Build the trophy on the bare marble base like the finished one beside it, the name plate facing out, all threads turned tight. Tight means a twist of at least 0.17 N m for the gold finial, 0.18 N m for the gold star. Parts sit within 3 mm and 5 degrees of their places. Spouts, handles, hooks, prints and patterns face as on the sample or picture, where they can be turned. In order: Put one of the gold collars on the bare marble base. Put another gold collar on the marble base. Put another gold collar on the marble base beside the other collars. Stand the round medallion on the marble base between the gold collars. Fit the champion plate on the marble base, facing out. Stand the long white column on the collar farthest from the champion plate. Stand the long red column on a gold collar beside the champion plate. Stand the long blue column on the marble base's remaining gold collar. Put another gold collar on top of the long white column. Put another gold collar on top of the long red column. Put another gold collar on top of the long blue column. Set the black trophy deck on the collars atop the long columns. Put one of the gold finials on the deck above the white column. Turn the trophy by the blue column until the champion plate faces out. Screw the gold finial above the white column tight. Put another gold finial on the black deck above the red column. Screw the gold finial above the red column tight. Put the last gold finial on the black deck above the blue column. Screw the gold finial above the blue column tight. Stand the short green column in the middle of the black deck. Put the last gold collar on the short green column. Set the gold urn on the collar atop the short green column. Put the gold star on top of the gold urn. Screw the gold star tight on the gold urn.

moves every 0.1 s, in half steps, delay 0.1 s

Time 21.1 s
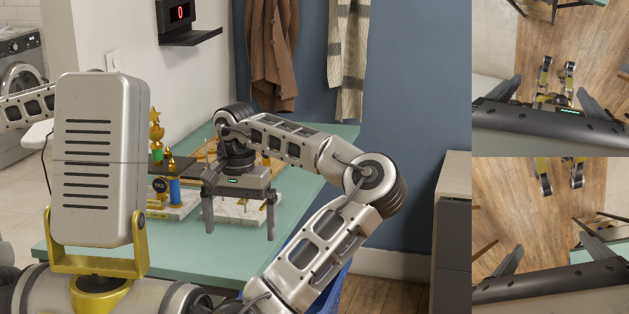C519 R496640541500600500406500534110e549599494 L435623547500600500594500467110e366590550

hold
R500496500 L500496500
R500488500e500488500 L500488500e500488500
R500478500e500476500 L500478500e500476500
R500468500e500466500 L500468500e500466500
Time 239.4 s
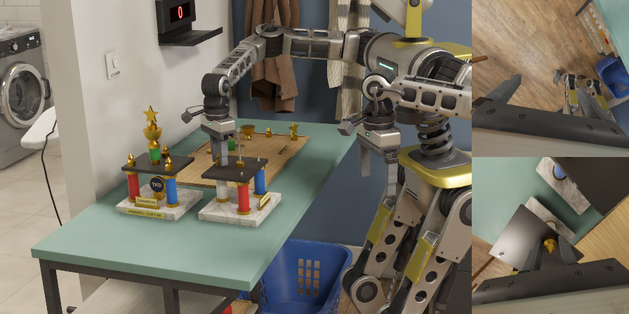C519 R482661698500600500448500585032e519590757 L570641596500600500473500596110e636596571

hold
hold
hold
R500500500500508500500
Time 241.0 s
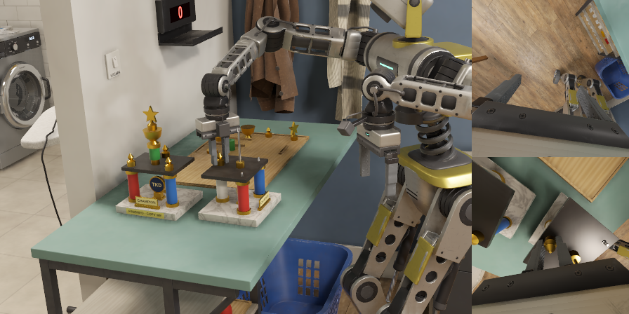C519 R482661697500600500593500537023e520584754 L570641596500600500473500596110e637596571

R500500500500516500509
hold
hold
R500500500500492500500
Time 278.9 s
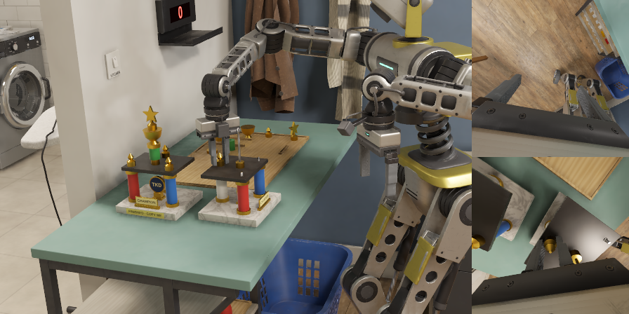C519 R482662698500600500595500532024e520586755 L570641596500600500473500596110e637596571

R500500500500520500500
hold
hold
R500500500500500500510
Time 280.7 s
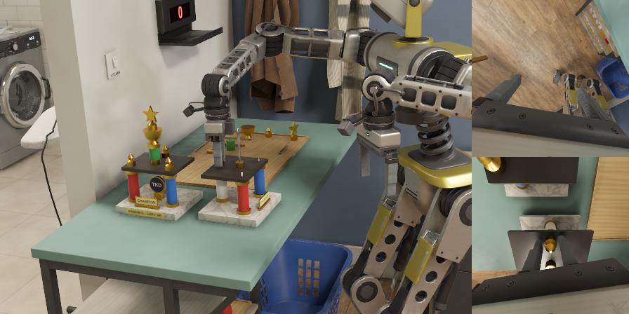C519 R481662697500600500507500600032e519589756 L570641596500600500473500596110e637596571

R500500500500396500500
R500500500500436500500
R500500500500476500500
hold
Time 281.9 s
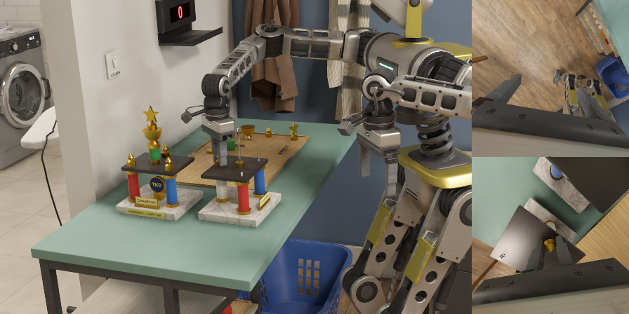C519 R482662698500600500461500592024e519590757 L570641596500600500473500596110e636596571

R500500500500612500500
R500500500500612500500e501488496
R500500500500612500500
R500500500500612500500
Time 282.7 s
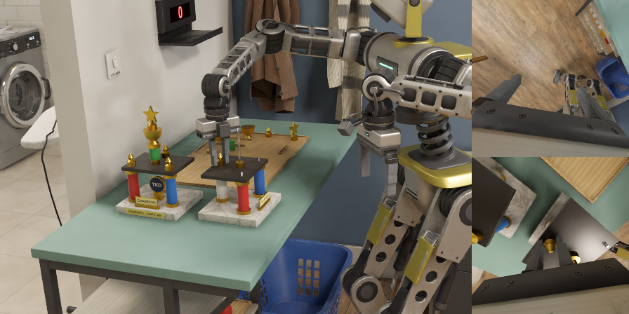C519 R482662697500600500592500539024e520586755 L570641596500600500473500596110e637596571

R500500500500540500500
R500500500500520500500
hold
hold
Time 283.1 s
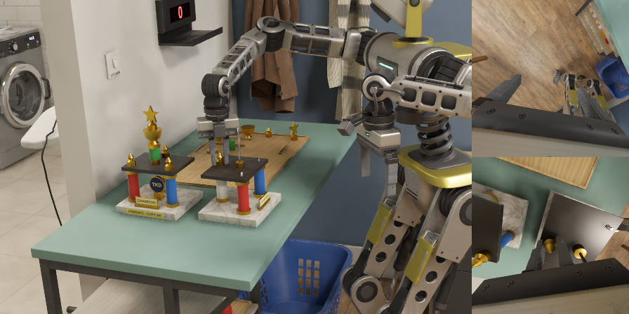C519 R482662697500600500599500514023e520584754 L570641596500600500473500596110e637596571

R500500500500500500510
R500500500500500500509
hold
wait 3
R500500500500478500500
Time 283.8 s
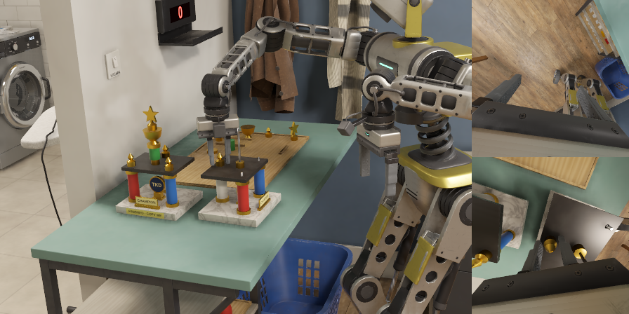C519 R482662697500600500599500514032e520584754 L570641596500600500473500596110e637596571

R500500500500462500468
R500500500500472500500
R500500500500488500500
hold
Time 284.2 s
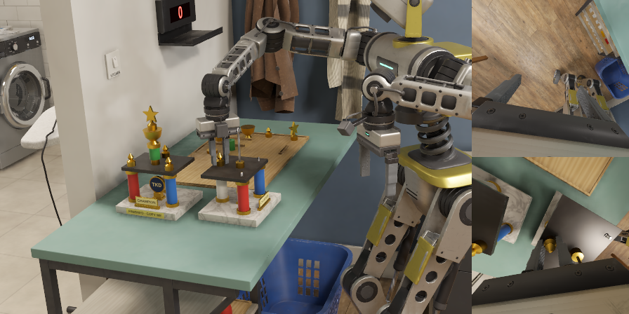C519 R482662697500600500595500531023e520585755 L570641596500600500473500596110e637596571

R500500500500502500500
R500500500500522500500
R500500500500538500500
R500500500500530500500
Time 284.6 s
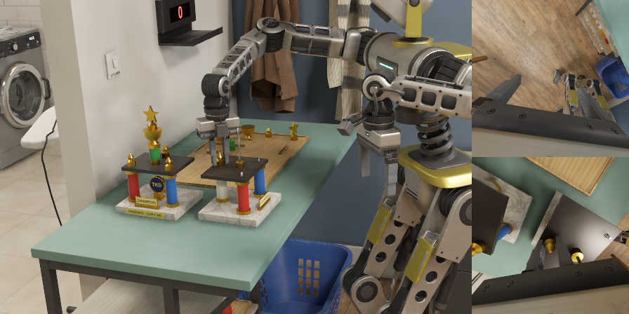C519 R482662697500600500596500527023e520585755 L570641596500600500473500596110e637596571

hold
hold
R500500500500502500510
R500500500500502500509
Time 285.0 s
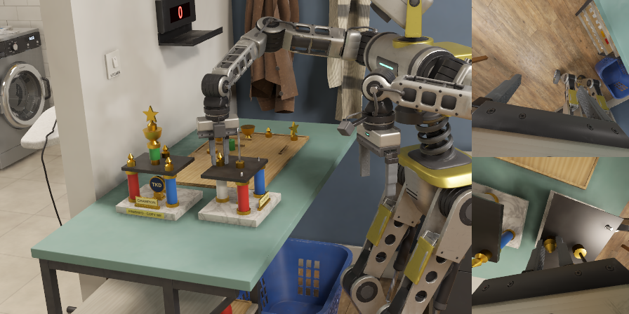C519 R482662697500600500599500515023e520585754 L570641596500600500473500596110e637596571

hold
hold
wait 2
R501474504
R503452514
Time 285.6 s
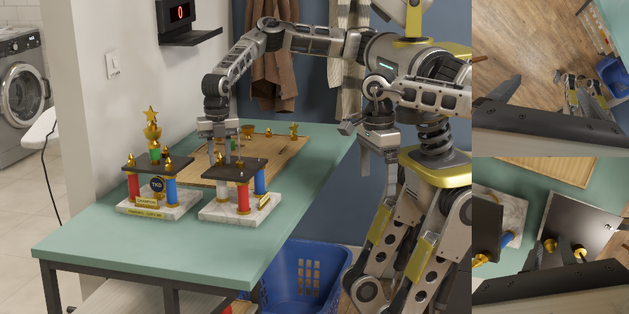C519 R482662697500600500599500514032e520585754 L570641596500600500473500596110e637596571

R512454544500504500500
R520476578500508500500
R522494597500508500500
R526506603500508498500
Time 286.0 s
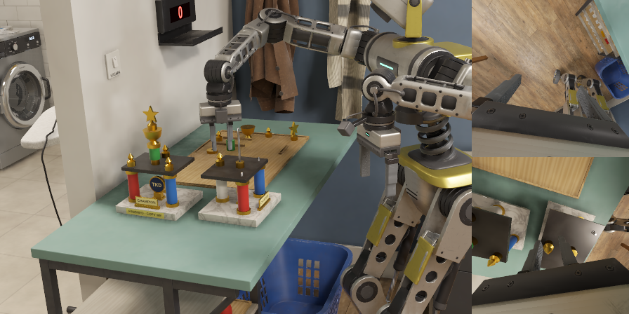C519 R484653707500600500599500511032e522579765 L570641596500600500473500596110e637596571

R526512603500510498500
R526514603500510500500
R526512603502508500500
R525512601502508500500e548524583
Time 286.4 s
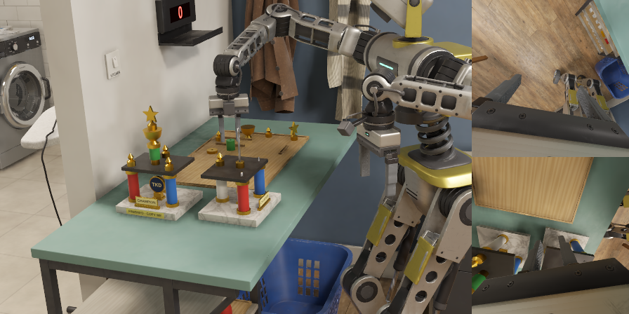C519 R489655729500600499600500504032e530579786 L570641596500600500473500596110e637596571

R526512603502510500500
R526512603500510500500e561536578
R526512603500508500500e566542573
R526512603500508500500
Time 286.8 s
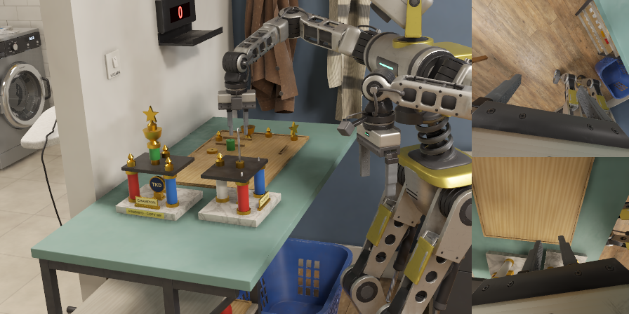C519 R495658751500600500600500497032e542585804 L570641596500600500473500596110e637596571

R526512603502510498500
R525512601502510498500
R525512601502510500500
R526512603500510500504
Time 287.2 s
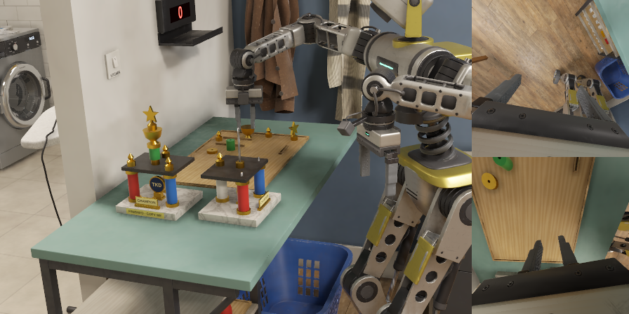C519 R501661774500600500600500490032e557593816 L570641596500600500473500596110e637596571

R526512603500508500500
R525512601502508500500
R525512601502510500500
R526512603500510500500e558530511
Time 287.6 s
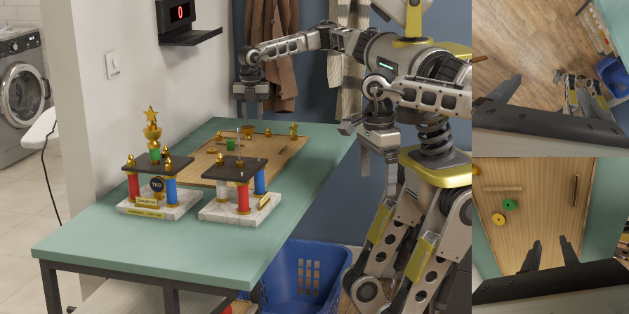C519 R506663796500600500599500484036e573601823 L570641596500600500473500596110e637596571

R526514603500508500500e549528507
R525514601502508500500e538524504
R525510601502510500500
R525512601500510500500
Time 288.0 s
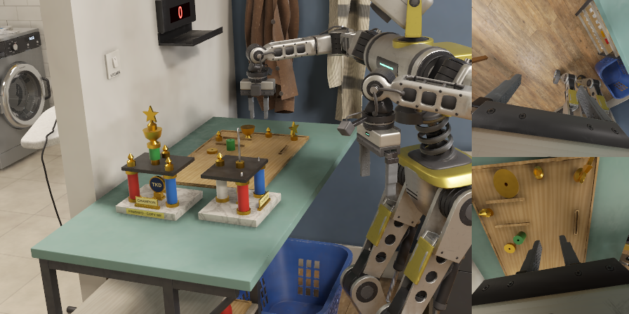C519 R512666818500600500597500477036e584606825 L570641596500600500473500596110e637596571

R526512603500510500500
R523516599502508500500
R518528580502506502500e502506500
R513542557502506502500e496508499
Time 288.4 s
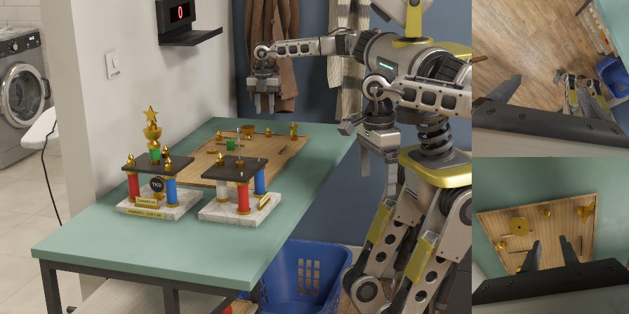C519 R517669840500600499595499470036e587607825 L570641596500600500473500596110e637596571

R507544531
R503538512
R500528502
R500520498
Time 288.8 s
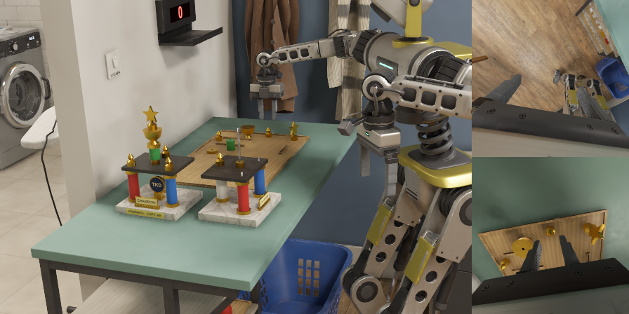C519 R520678848500600500595500468036e586608825 L570641596500600500473500596110e637596571

R500510498
R500504500
hold
hold
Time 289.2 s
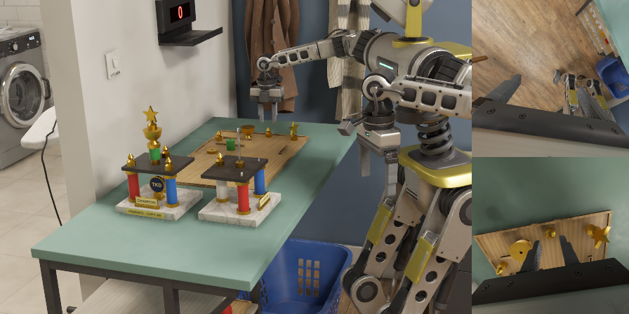C519 R520680848500600500595500468036e586608825 L570641596500600500473500596110e637596571

hold
R500520502
R498540502
R498546500e471480500
R500542500e469476499
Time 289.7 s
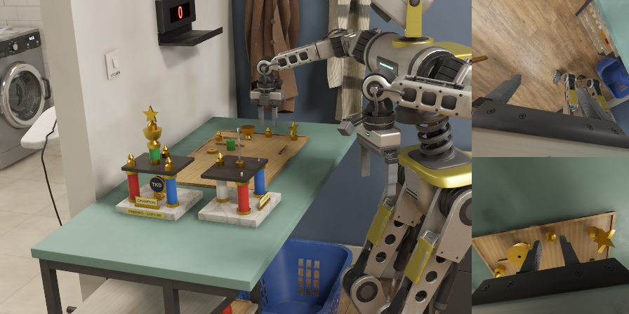C519 R519685849500600500595500468036e584607825 L570641596500600500473500596110e637596571

R502534498
R500522500
R500512500
hold
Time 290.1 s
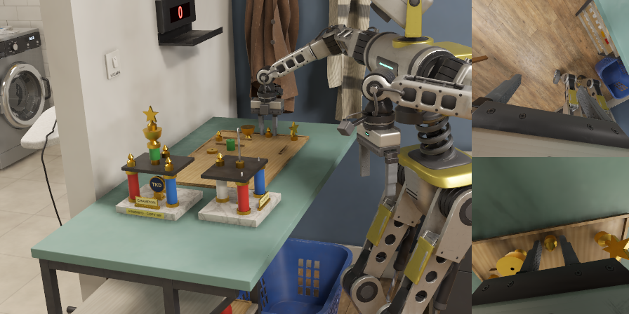C519 R520692848500600500595500468036e579604824 L570641596500600500473500596110e637596571

hold
R500498500500500500464
hold
R500500500
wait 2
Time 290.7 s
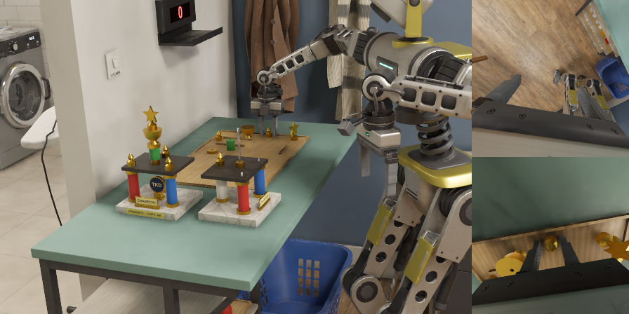C519 R519692849500600500595500468034e579604824 L570641596500600500473500596110e637596571

hold
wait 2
R500472498
R502446489498498498500e532498505
R513440460498488498500e551500507
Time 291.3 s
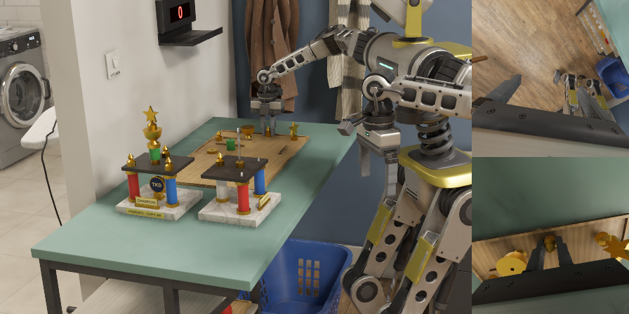C519 R519690848500600500595500468023e580604824 L570641596500600500473500596110e637596571

R523448429500478500500
R527460412502472500500
R529472401500470500500
R525480394498468498500e539504499
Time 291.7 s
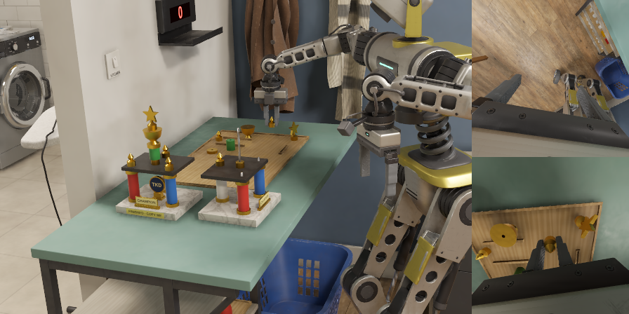C519 R523679835500600500598500481023e592604825 L570641596500600500473500596110e637596571

R522482392498468498500e522504499
R519480393500466500500e512502499
R519480393500466500500e500498500
R514480392498468498500e486498501
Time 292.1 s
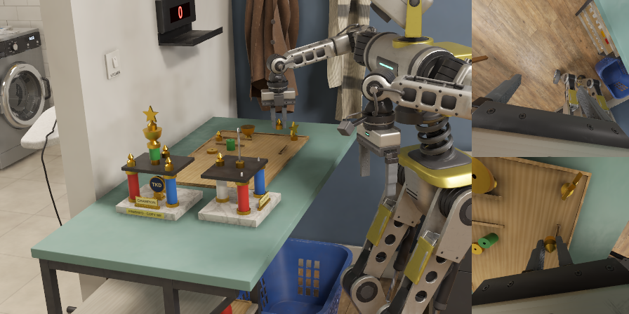C519 R528674813500600501600500506023e598605825 L570641596500600500473500596110e636596571

R510480393498468498500
R506480392498466498500
R504480392500466500500
R500480393500466500500
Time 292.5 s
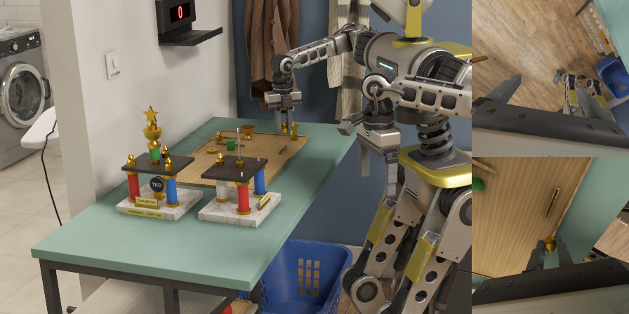C519 R531670789500600500595500530023e592603826 L570641596500600500473500596110e636596571

R496478392498466498500
R492478393498466498500
R490478394498466500500
R486478394500466500500
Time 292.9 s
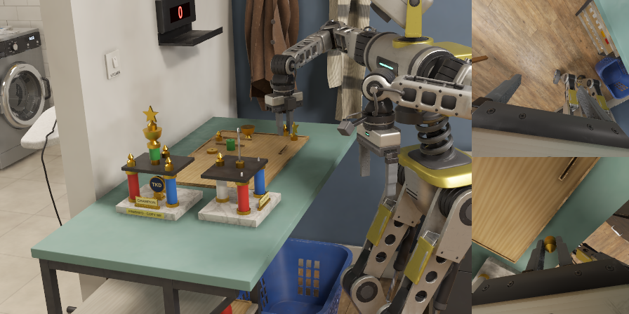C519 R530665766500600500584500554023e573600823 L570641596500600500473500596110e637596571

R482478393500466500500e386470442
R478480394498466500500e391466429
R474478397498468500500
R472478398498466500500
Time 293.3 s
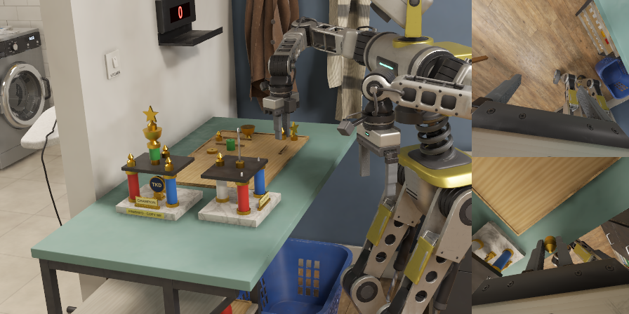C519 R526660743500600500568500573023e548594810 L570641596500600500473500596110e636596571

R470480396500466500500
R466480397500466500500
R463478400498466500500
R459478403498468500500
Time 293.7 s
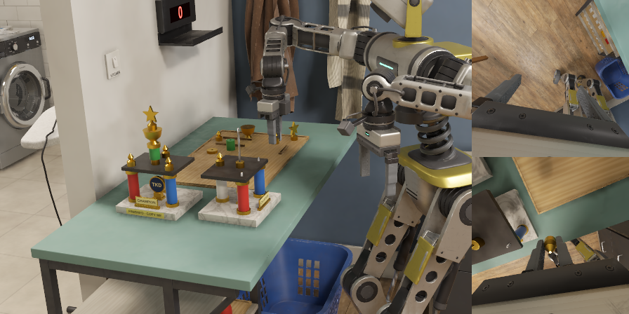C519 R520656720500600501547499588023e530589790 L570641596500600500473500596110e637596571

R457480403498468500500e464482404
R453480402498468500500e470488404
R451478404500468502500e477496407
R448480407500468502500e484498403
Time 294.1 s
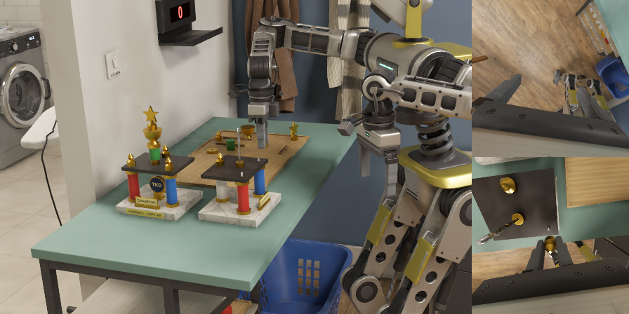C519 R510651699501600500524500597023e522587770 L570641596500600500473500596110e636596571

R446484410498470500500
R451500421498474500500
R461518439498478502500
R475532465500486502500
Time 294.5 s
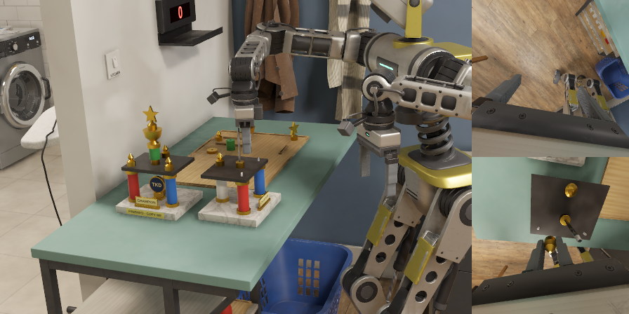C519 R500648680501600500502500600023e519588749 L570641596500600500473500596110e636596571

R489536488
R496532499
R498522500
R500512502
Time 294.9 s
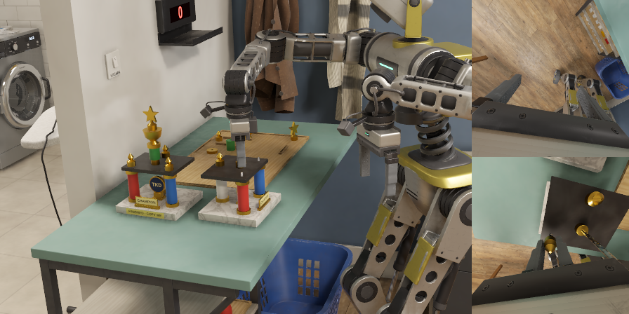C519 R496655675500600500496500600023e519592743 L570641596500600500473500596110e636596571

hold
hold
R500500500
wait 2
R500506500
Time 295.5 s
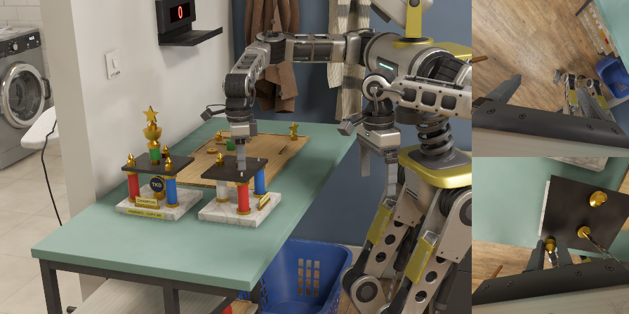C519 R496657675500600500496500600023e519592743 L570641596500600500473500596110e636596571

R500514500
R500516500
R500514500
R500512500
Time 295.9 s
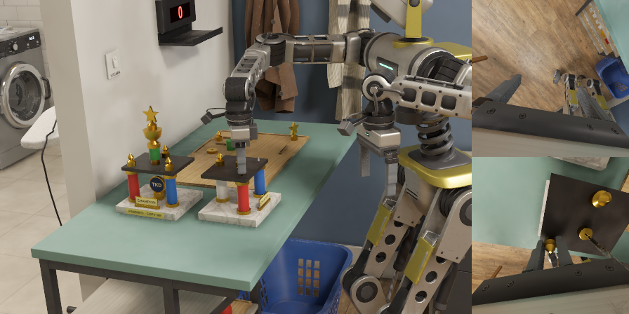C519 R496659675500600500496500600023e519594743 L570641596500600500473500596110e636596571

R500510500
hold
hold
R500504500500538500500
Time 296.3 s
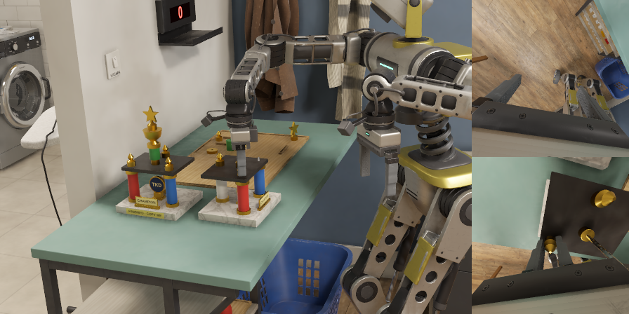C519 R496661675500600500496500600023e519595742 L570641596500600500473500596110e637596571

R500504500500578500500
R500504500500594500500
R500504500500594500500
R500504500500594500500
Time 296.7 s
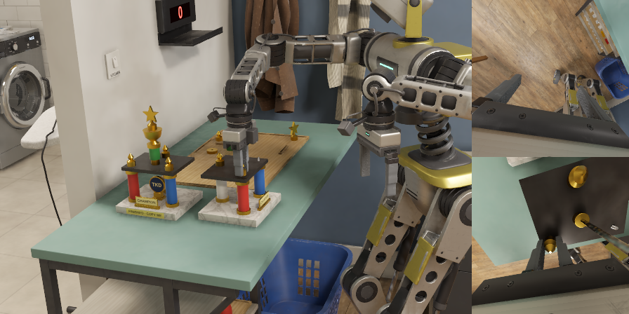C519 R496661675500600500548500588023e519594742 L570641596500600500473500596110e636596571

R500504500500592500500
R500504500500584500500
R500504500500574500500
R500504500500554500500
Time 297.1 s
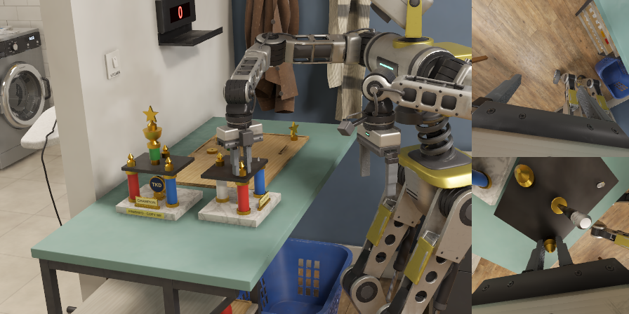C519 R496661675500600500591500542023e519593742 L570641596500600500473500596110e636596571

R500504500500532500510
R500504500500516500509
hold
hold
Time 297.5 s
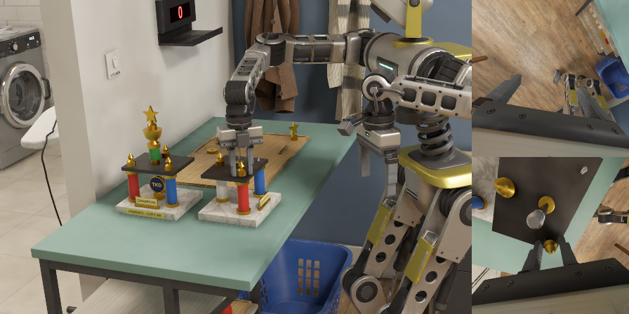C519 R496661675500600500598500521032e519593742 L570641596500600500473500596110e637596571

hold
R500498500
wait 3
R500500500500454500500e500498502
R500500500500408500500
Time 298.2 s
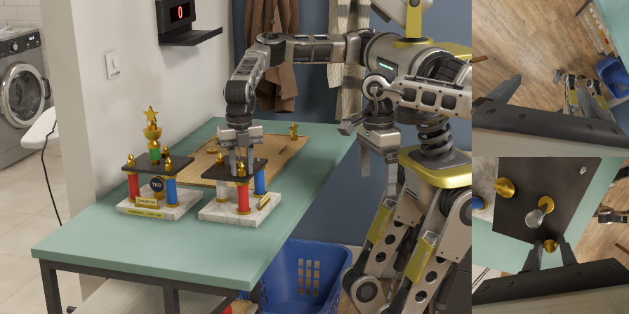C519 R497661675500600500598500521032e519593742 L570641596500600500473500596110e636596571

R500502500500392500500
R500502500500392500500
R500500500500390500500
R500500500500390500500
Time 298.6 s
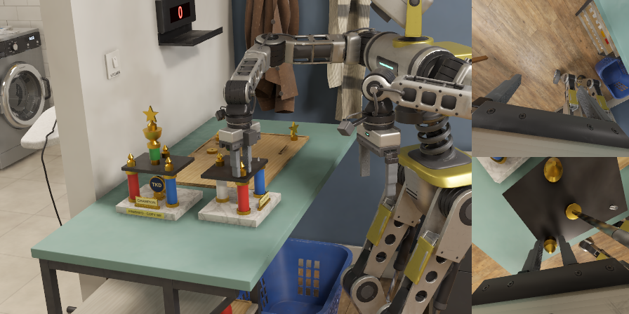C519 R496661675500600500558500581032e519594742 L570641596500600500473500596110e637596571

R500500500500390500500
R500500500500390500500
R500498500500392500500
R500498500500392500500
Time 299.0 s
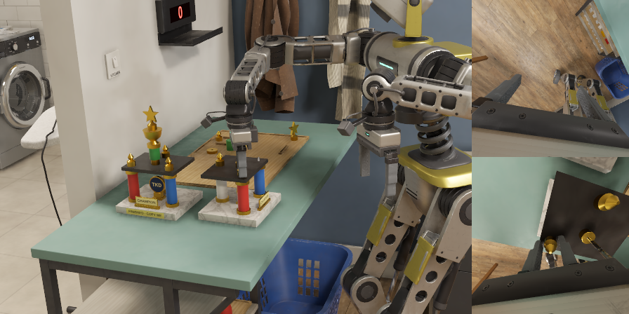C519 R497661675500600500480500598032e519595742 L570641596500600500473500596110e637596571

R500500500498390500500
R500500500498390500500
R500500500500390500500
R500500500500390500500
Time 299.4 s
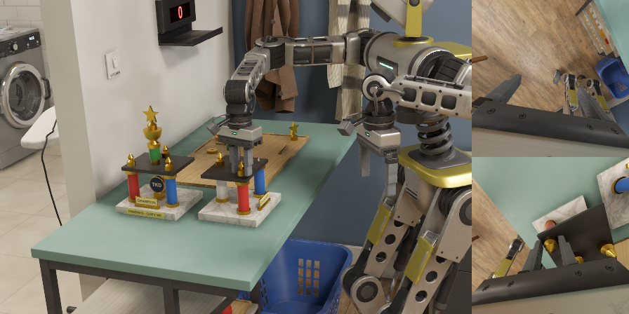C519 R497661675500600500415500552032e519596743 L570641596500600500473500596110e637596571

R500500500500390500500
R500500500500392500500e500498500
R500500500500392500500
R500500500500390500500
